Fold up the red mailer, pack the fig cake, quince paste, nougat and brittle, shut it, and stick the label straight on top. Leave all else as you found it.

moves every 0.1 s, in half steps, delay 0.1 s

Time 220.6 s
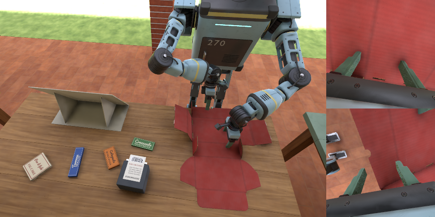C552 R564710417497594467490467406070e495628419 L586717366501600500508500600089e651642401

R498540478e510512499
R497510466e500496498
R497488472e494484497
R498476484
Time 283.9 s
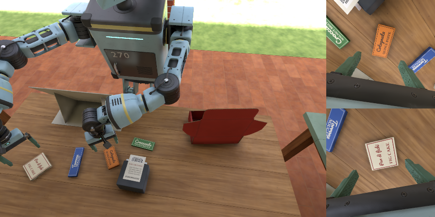C552 R340692333512598488431500428110e335613412 L433692343500600500409500458088e503624371

R505530490500498500500 L503530490
R510560481 L504562478500502500500
R512574479500498500500 L506576477
R508562481 L504566478498502500500e483528510
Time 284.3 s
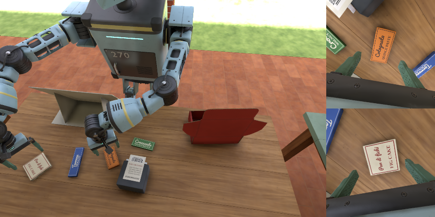C552 R341701330513599488431500427110e338618409 L433701340500600501409500459088e501628372

R507552489500498500500 L503554488
R505546494 L500544498
R502540496 L500540498
R502538498 L500540500
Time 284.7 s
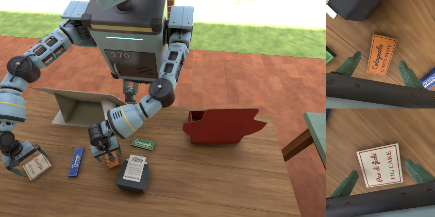C552 R343713328513598489432500427110e346629404 L434713338500600500409500459088e497636375

R502524498 L500526500
hold
hold
R500500500500500500460 L500500500500500500460
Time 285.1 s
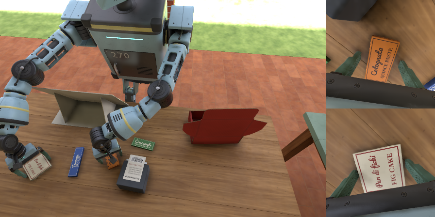C552 R343716328513598488432500427110e348631404 L434716338500600500409500459088e496638376

R500500500500500500460 L500500500500500500460
R500500500500500500460 L500500500500500500460
R500500500500500500490 L500500500500500500460
R500500500500500500490 L500500500500500500460
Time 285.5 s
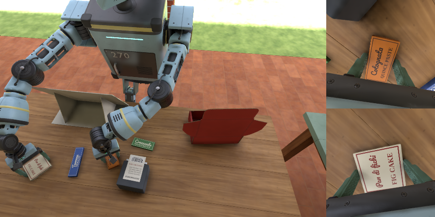C552 R343716328513598488432500427100e348631404 L434717338500600500409500459056e496638376

R500500500500500500490 L500500500500500500490
L500500500500500500490
L500500500500500500490
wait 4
R506454503500502500500e475456510 L504458502
R513412507500504500500e452422521 L508418505
R530402519500510500500e449418531 L521406510500506500500
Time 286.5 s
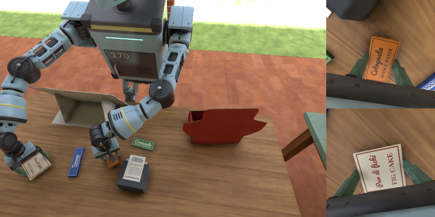C552 R344709328513598488431500427100e346628404 L434710338500600499409500459055e498636375

R553426535502516500500e456432534 L536420520500512500500
R562428538500520500500e462432534 L546420521500514500500
R568428541500522498500e473434529 L552422525500516500500
R570430543500522498500e479446526 L557428530500516500500
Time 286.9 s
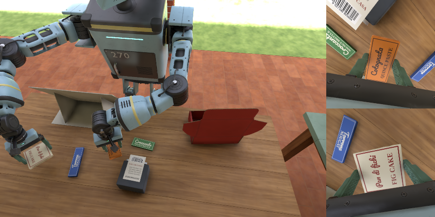C552 R357691336511598486421500438100e334607413 L444690343500600499405499469055e516623369

R570426541500522500500e488448521 L565432531500516500500
R570428541500522500500e494446518 L573444535500516498500
R570428541500524500500 L579454538500518498500
R572428543502524498500 L580458540500518500500e587470513
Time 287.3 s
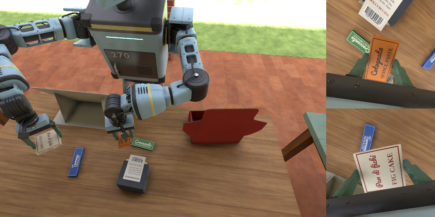C552 R373675345508598484412499453100e332596417 L459678351500600498402500482055e534615369

R570428541502522498500 L580460540500516500500e587470519
R572430541500522500500 L580462540500516498500e584474524
R574434544500522500500 L580462540500516498500
R578442546502522500500 L582460540500516500500
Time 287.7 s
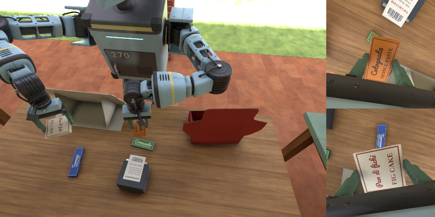C552 R387662353505598483406500467100e334588418 L475670359500600497400500492055e548611373

R582448548502522500500 L582460540500516500500
R584454549500522500500e538452486 L582462540500516500500
R585458551500522500500e544452482 L582462540500516498500
R585460553500522498500 L580460540498516498500
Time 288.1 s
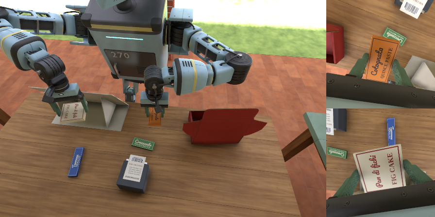C552 R407650366502598483401499486100e343576415 L495661369499600497400500506055e571606385

R585458551500522498500e558452484 L578460540498516500500
R583462551502522500500e568446485 L554476527500510500500
R586458549500522500500
R586460549500522500500
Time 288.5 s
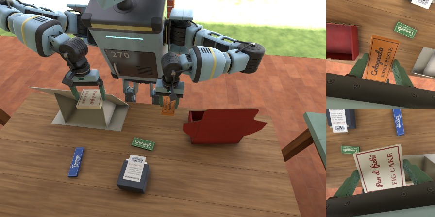C552 R427641377499598482400499503100e358565412 L506656375499600496401500514055e581605394

R580460548500520498500
R555474534500514498500
hold
R502498500
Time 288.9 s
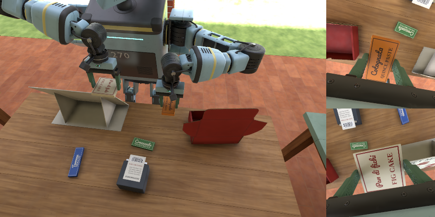C552 R439635384497598482401500514100e368559411 L506655374499600496401500514055e581605394

hold
hold
hold
R500500502 L502498500
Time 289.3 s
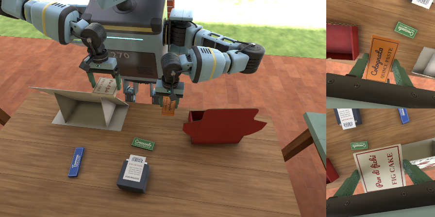C552 R438635384498598482401500514100e368559411 L506655374499600496401500514055e581605394

L502498500
hold
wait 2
B500501500
B499504501
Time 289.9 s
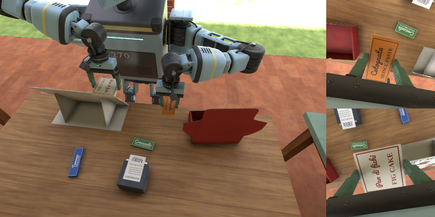C552 R438635384498598482401500514100e368559411 L506655374499600496401500514055e581605394

B498507502
B497510502
B496513502
B495516503
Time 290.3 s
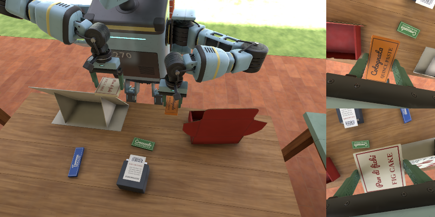C552 R443635384498598482401500513100e373559411 L511655375500600496401500513055e586605395

B494519504
R502498500 B493522504
B493524505
B492526506
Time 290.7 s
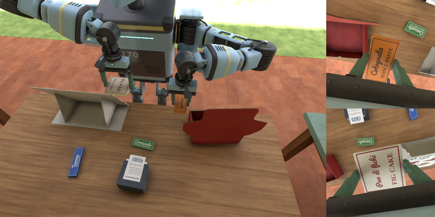C552 R452635386498598482401500512100e380559411 L521655377500600496401500512055e594605398

B491529506
B490531506
B490533506
B490534507
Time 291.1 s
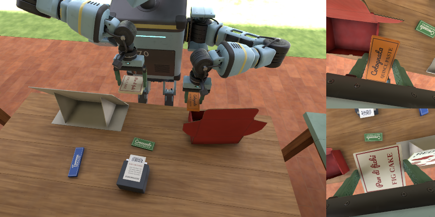C552 R468635388499598482400500510100e394559412 L536655381500600496400500510055e608605402

B489535507
L500500500 B489536507
B489537508
B488538508
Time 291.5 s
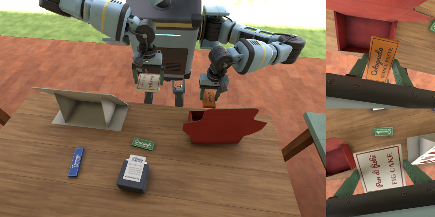C552 R488635391499598482400500507100e416559414 L557655386500600496400500507055e630605410

B488539508
B488539508
B488538508
B488538507
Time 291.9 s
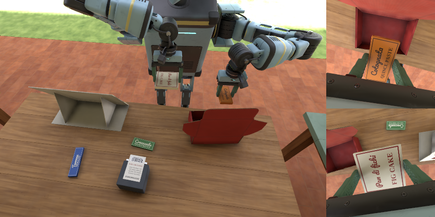C552 R506635394499598482400500505100e431559415 L574655390500600496400500505055e645605416

B489537507
B489536507
B489535507
B489534507
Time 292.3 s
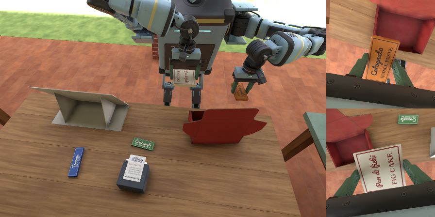C552 R524635398500598482400500503100e449559417 L593655396500600496400500503055e663605423

B490532507
B491531506
B492529506
B492526505
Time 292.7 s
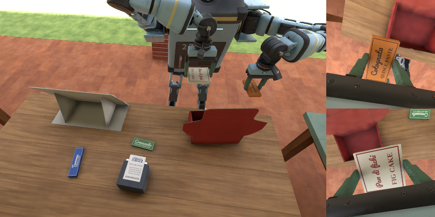C552 R540635402500598482400500501100e465559420 L609655401500600496400500501055e679605429

B492524505
B493521504
B494518504
B496516503
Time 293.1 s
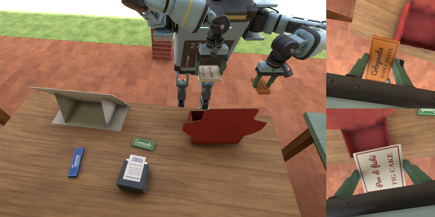C552 R553635405500598482400500499100e479559422 L622655406500600496400500499055e693605436

B497513503
B497510502
B497507501
hold
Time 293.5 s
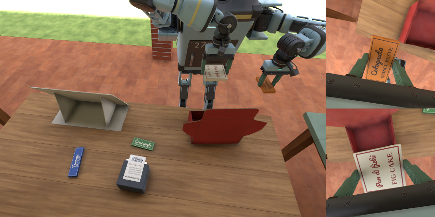C552 R558635406500598482400500499100e483559422 L627655407500600496400500499055e697605437

hold
hold
hold
hold
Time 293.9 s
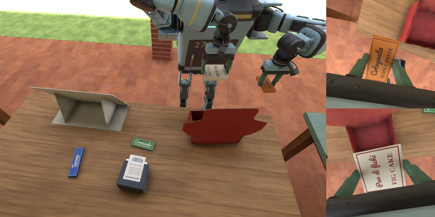C552 R558635406501598482400500499100e484559423 L626655407500600496400500499055e698605438

hold
R500538482 L499532486
R500576462 L499564468
R501592454 L502578460
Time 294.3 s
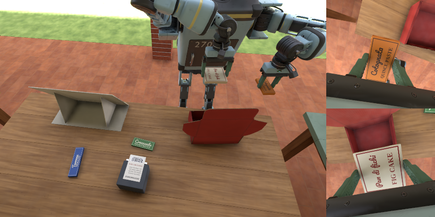C552 R558641404500598482400500499100e485560421 L627660405500600496400500499055e698606437

R503588454e520544466 L502574462
R502588458e523542468 L499572466
R502588458e523550468 L499568468e493518489
R502586456e521554470 L500540480e493510493
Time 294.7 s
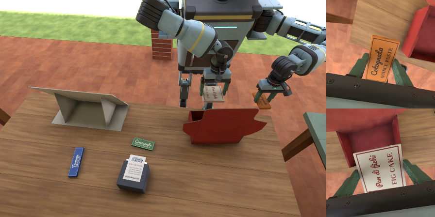C552 R558664393500598482400500499100e490574411 L627679396500600497400500499055e695615433

R500588456e521556472
R500590456e521564472
R502582460e520558478
R502550476e513534487
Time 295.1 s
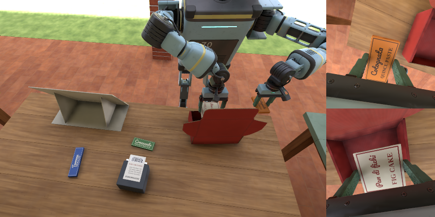C552 R558681384500598483400500499100e494584406 L627680395500600496400500499055e694616433

L500500500
hold
R500496500500500500500
hold
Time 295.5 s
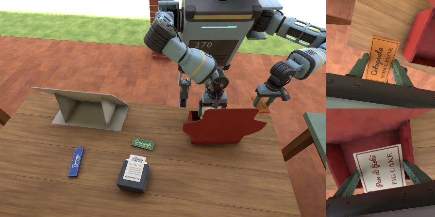C552 R559685382500598482400500499100e496589405 L627680395500600496400500499055e694616433

hold
R500498500
hold
L498498500
hold
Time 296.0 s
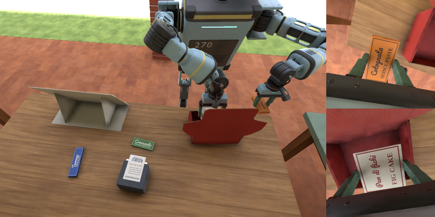C552 R559685382500598482400500499100e496589405 L627680395500600496400500499055e694616433

hold
hold
R497534486 L500500500
R496572476e508564485
R498586482e502582484
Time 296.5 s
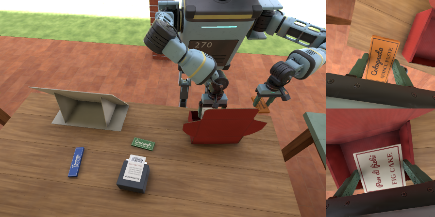C552 R558688381500598482400500499100e496591404 L627680395500600496400500499055e694616433

R501580492
R500578500e501574494
R500572502e500572498
R500554502e504548500
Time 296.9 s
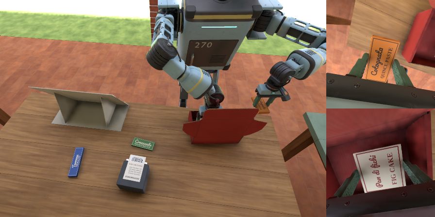C552 R558709378500598483400500499100e497612401 L627680395500600496400500499055e694616433

R500532500e506524501
R500516500 L500500500
R500506500500500500510
hold
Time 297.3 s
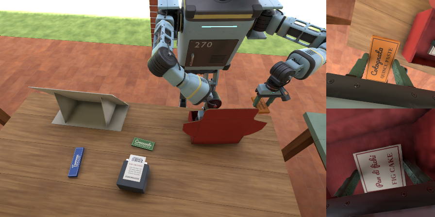C552 R558715378500598482400500499100e498615402 L627680395500600496400500499055e694616433

hold
hold
hold
hold
R500458500 L461504484502500500500
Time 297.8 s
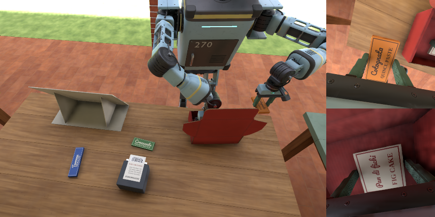C552 R558716378500598482400500499110e498616402 L627681395500600496400500499055e694616433

R500418500 L421510470
R498404498e480432504 L405512464
R494408501e479434506 L405512466502500500500
R480414504e465442511 L407512467
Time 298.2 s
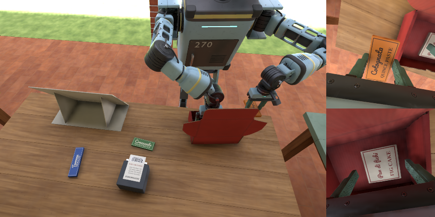C552 R558702378500598482400500499110e494606402 L613682390500600498400500499055e683618422

R455432506e446452517 L411512467502500500500
R429460507e432468521 L409512465
R411488509e417482526 L411518467
R404502511e415490530 L434542477
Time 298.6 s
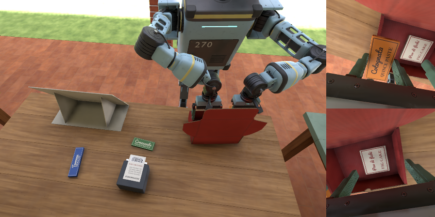C552 R549686379500598482400500499110e483595405 L593685382501600499400501499055e663620410

R407500509e418492534 L463564486500500502500
R409498509e409510541 L487576493
R408498511e405524549 L498580498
R404500511e408528555 L502580500
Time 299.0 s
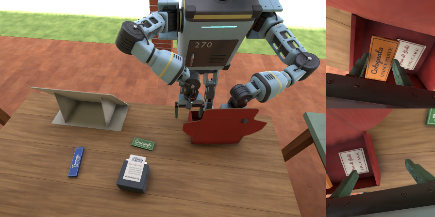C552 R528686382500598482400500499110e464595413 L583698378500600500400500499055e652628407

R407500509e416526560 L500574500
R404502511e421520566 L502556500
R413500509e433516566 L502532500
R445500507e460514542 L500516500
